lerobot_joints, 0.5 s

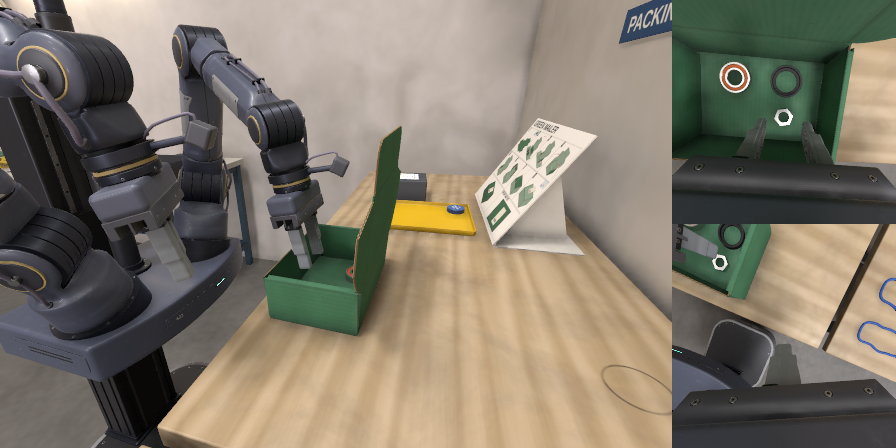R joints -23 -4 -15 110 -18 66 -17, 378 -235 161, 19 10 -98, 48 -88 0, 0. L joints -56 40 -26 88 -8 57 36, 468 -39 93, 20 0 -98, -2 -100 0, 45. Torso joints 430. Base. Camera 664 -503 359, -28 88 -38, 95 30 -2
{"right_j1.pos": -22.5, "right_j2.pos": -4.2, "right_j3.pos": -14.7, "right_j4.pos": 109.8, "right_j5.pos": -17.8, "right_j6.pos": 66.1, "right_j7.pos": -16.8, "right_grip.pos": 0, "left_j1.pos": -55.7, "left_j2.pos": 40.0, "left_j3.pos": -26.1, "left_j4.pos": 87.8, "left_j5.pos": -7.8, "left_j6.pos": 56.9, "left_j7.pos": 36.0, "left_grip.pos": 41, "t1.pos": 430.3, "forward.pos": 0.0, "left.pos": 0.0, "turn_left.pos": 0.0}

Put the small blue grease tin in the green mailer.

{"right_j1.pos": -22.5, "right_j2.pos": -4.2, "right_j3.pos": -14.7, "right_j4.pos": 109.8, "right_j5.pos": -17.8, "right_j6.pos": 66.1, "right_j7.pos": -16.8, "right_grip.pos": 0, "left_j1.pos": -53.4, "left_j2.pos": 26.0, "left_j3.pos": -29.9, "left_j4.pos": 96.9, "left_j5.pos": -14.0, "left_j6.pos": 55.4, "left_j7.pos": 30.1, "left_grip.pos": 41, "t1.pos": 430.3, "forward.pos": 0.0, "left.pos": 0.0, "turn_left.pos": 0.0}
